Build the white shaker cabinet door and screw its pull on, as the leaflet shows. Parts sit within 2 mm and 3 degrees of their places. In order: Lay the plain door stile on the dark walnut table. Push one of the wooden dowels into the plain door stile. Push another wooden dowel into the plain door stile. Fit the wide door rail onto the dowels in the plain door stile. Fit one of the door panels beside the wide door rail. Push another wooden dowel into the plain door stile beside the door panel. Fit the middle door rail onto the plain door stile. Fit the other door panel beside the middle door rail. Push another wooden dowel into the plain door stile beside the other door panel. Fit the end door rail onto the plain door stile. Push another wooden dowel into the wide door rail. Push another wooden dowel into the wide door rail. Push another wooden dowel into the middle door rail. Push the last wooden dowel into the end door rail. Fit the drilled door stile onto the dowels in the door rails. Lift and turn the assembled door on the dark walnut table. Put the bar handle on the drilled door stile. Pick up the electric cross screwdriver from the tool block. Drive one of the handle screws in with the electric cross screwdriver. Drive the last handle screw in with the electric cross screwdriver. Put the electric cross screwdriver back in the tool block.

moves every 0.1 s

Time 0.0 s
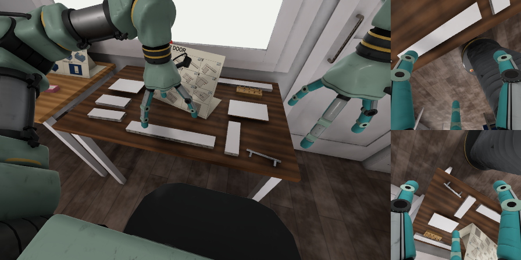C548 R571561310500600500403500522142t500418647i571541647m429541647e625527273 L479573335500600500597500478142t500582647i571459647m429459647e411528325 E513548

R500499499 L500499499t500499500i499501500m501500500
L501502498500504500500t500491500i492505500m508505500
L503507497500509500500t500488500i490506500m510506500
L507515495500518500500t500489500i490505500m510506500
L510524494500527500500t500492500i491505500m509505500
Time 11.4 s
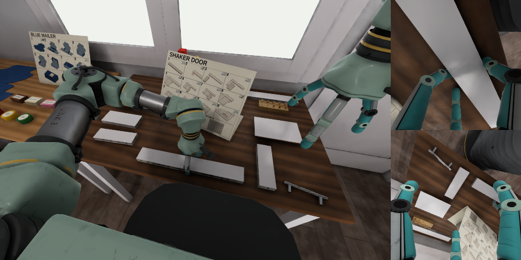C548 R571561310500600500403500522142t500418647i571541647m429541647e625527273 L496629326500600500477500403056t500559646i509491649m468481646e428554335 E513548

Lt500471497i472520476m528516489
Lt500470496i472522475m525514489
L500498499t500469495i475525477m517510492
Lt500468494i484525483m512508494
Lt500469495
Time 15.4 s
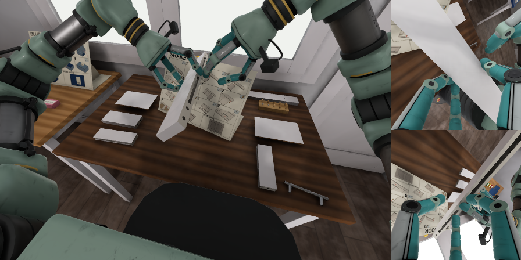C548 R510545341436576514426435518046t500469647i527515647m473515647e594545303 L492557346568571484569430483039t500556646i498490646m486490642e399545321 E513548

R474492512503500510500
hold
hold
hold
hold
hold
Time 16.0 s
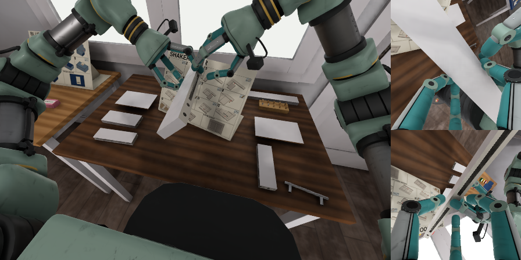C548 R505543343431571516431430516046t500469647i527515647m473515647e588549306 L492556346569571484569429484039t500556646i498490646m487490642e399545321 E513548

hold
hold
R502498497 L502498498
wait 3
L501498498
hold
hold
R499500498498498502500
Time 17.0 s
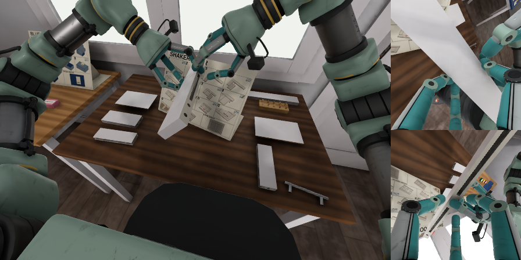C548 R505543343431571516431430516046t500469647i527515647m473515647e588549306 L493556346569571484569429484039t500556646i498490646m487490642e399545321 E513548

R497502497495496503500
R492508497492494505500
R487513497490493505500
R485515498492494504500
R485513498
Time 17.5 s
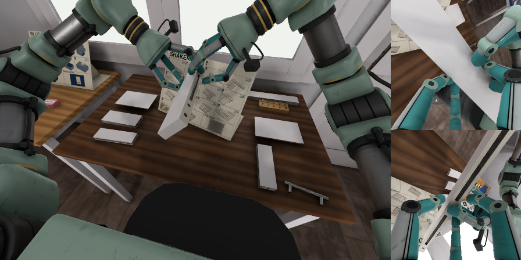C548 R501546342427568504433428518046t500469647i527515647m473515647e585552307 L493556346569571484569429484039t500556646i498490646m487490642e399545321 E513548

R490509498
R495504498
hold
hold
hold
Rt500506500i496498500m504498500
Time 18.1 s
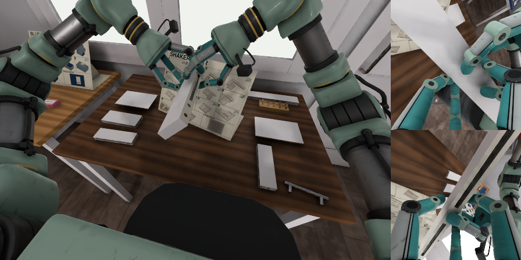C548 R499549342427568502434428518046t500469647i527515647m473515647e583555308 L493556346569571484569429484039t500556646i498490646m487490642e399545322 E513548

hold
Rt500506500i496498500m504498500
Rt500506500i496497500m504498500
Rt500506500i496497500m504497500
Rt500506500i496497500m504497500
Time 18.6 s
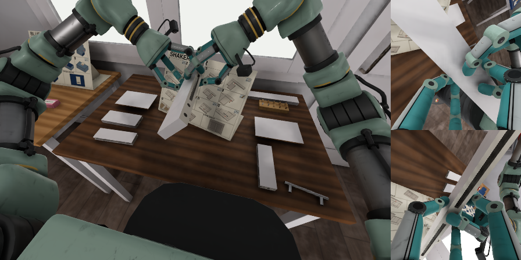C548 R499549342427568502433428518031t500478647i521512647m479512647e583555308 L493556346569571484569429484039t500556646i498490646m487490642e399545321 E513548

Rt500500499i495498500m504497500
Ri495497500m505498500 Lt499469495i490534481m511505493
Ri495497500m500500499 Lt499469495
Ri495496500m499500500 Lt499469495i491533482m510508493
Rt500507498i494496497m506496497
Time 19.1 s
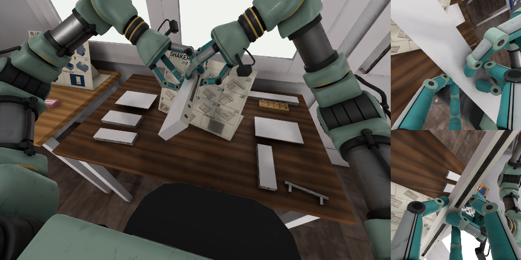C548 R499549342427568502434428518026t500477647i516510648m482511646e583554308 L493556346569571484569429484039t500556646i498490646m487490641e399545321 E513548

Rt500516494i484490490m518489491 Lt499469495i490534481m510505494
Rt500523489i476485482m527484483 Lt499469495
Rt500524487i477484482m523484484 Lt499469495i491533482m510508494
Rt500526486i484483487m515484488
Ri487483488m513484489
Rt500524487i487482488m512483489
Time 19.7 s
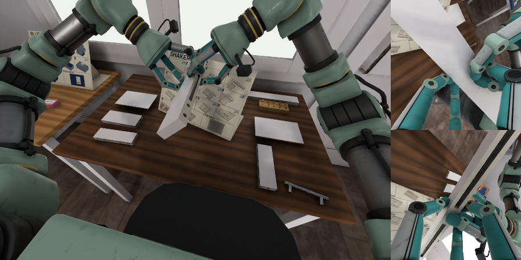C548 R499549342427568502433428518011t500480646i506508643m494508643e583554308 L493556346569571484569430484038t500556646i499490646m487490641e399544322 E513548

Ri488482488
hold
Rt500525487i488481488m511482489
hold
Rt500525486i489481488m510482489
Ri490480489m510481490
hold
Rt500526486i491480489m509481490
Lt499468495i489534480m510505494
Ri492480489m507481490 Lt499476497i490526485m508504495
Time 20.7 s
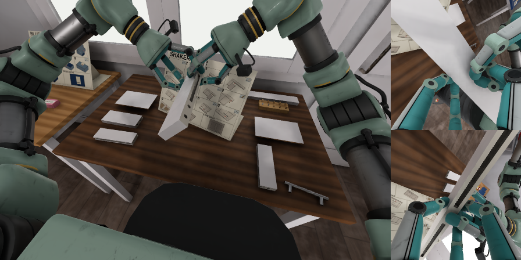C548 R499549342427568502433428518011t500478647i507507643m493507643e583554308 L493556346569571484569430484040t500557646i499489646m487490642e399544322 E513548

L500499499t499492500i495507496m503501499
Rt500527485i493480490m506481491 Lt500501500i501500500m499500500
Lt500502500i502499500m498499500
Ri494480490m505481491 Lt500503500i503500500m497499500
L501498498t500503500i504499500m496499500
Ri494480491m504480492 Lt500512500i521493500m479489504
Lt500515500i540487498m470484505
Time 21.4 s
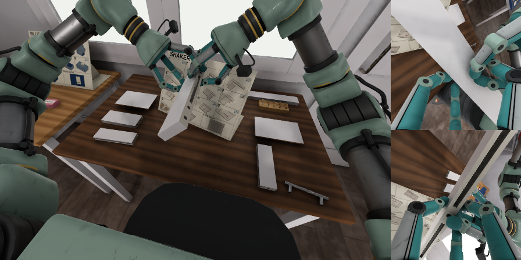C548 R499549342427568502433428518011t500478647i507506643m493506643e583555308 L493556346569571484569429484061t500567646i511485646m475484644e399545321 E513548

Lt500515500i544485498m470484504
Lt500505500i535486499m480490501
Lt500499500i519492500
Lt500495500i508496501m495498499
Lt500494500i502499501m497499500
Lt500494500
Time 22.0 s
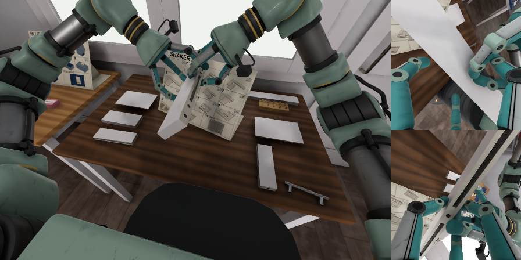C548 R499549342427568502433428518011t500477647i506506643m493506643e583555308 L493556346569571484569429484110t500570646i552470647m448470647e399545321 E513548

Rt500529483i495481491m504481492 Lt500494500
Lt500494500
Lt500493500
Lt500494500
hold
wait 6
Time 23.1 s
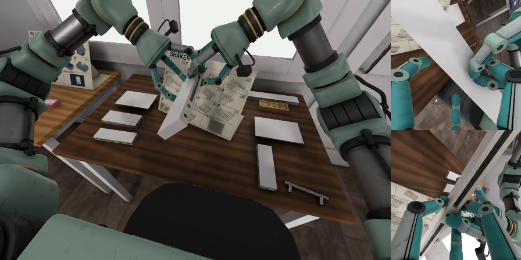C548 R499549342427568502433428518011t500477647i506506643m493506643e583555308 L493556346569571484569429484104t500560646i552470647m448470647e399545321 E513548

R501496499503497500500
R501494499507494499500
R501491499512489497500t500530483i496482492m503482493
R500488499516485495500
R500486500519481494500
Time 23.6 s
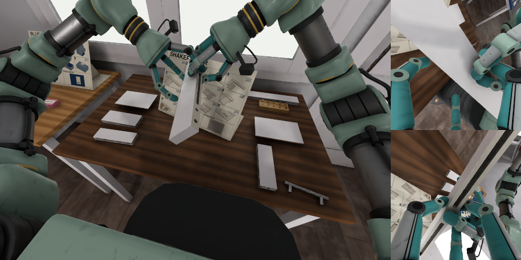C548 R499547343429570502430429501011t500477647i506506643m493506643e583551308 L493556346569571484569429484105t500562646i552470647m448470647e399545321 E513548

R500485500520479494500
R501484501520479494500 Lt500497501
R501484500520478494500 Lt500494501
R502484501520478494500 Lt500492501
R502484500520478494500 Lt500489501
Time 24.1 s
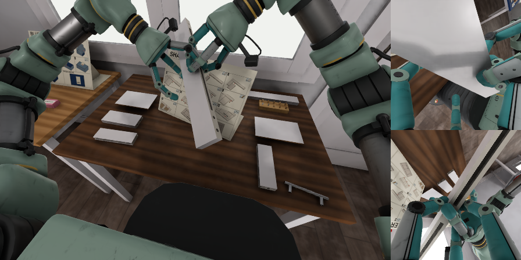C548 R498544343433575501430438466011t500477647i507505644m492505643e581542308 L493555346570570485568429484109t500567646i552470647m448470647e399544321 E513548

R502484500520477494500 Lt500487501
R501484500520477494500 Lt500485502
R501485499519476494500t500528487i481488484m520489484 Lt500483502
R501485498519476494500 Lt500482502
R501487497519475493500 L501508500498500503500t500480502
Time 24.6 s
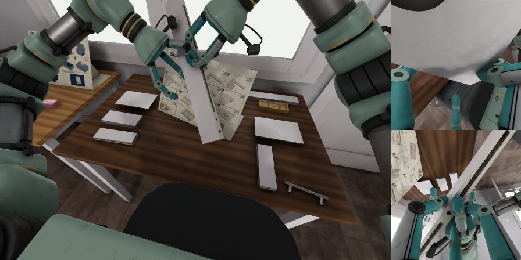C548 R498541345440580501443457430010t500475648i503505642m492503644e579534307 L493553346571569486567428482109t500567645i552470647m448470647e398544321 E513548

R500488496519474493500 L501508500t500479502
R500489496519474493500 Lt500479502
R499489495518473494500 Lt500479501
R499489495518472494500 Lt500479501
R499489494518471494500 Lt500478501
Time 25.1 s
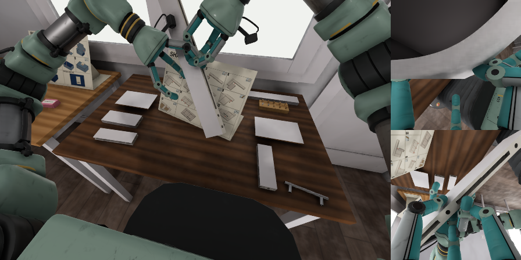C548 R498541346446584500466478409018t500473649i501513642m489499644e577527306 L493553346572569488566427481106t500564646i552470647m448470647e397545320 E513548

R499489494518471493500 Lt500478501
R499490493518470493500 L501508502t500477501
R499490493518469493500 L497505503
R498490492518468492500t500533483i487473484m526497482 L491499504t500477501
R498491492518468492500 L481489507t500478500
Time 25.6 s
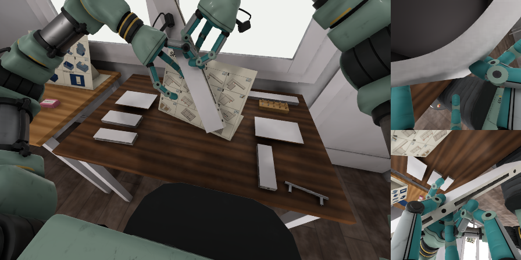C548 R498540347451587500497498400034t500469650i498525643m483491643e573522305 L492552345572569490566428480105t500561647i552470647m448470647e396545320 E513548

R499492492518467492500 L470481507492502506500t500478500
R501494492518466492500 L452478498492502508500
R504498493518465491500 L435480486492502510500t500478499
R509501495520463490500 L420484473490502511500t500477498
R502499498501498500500i490467482 L502499497498502500500t500477498i501500500m499499500
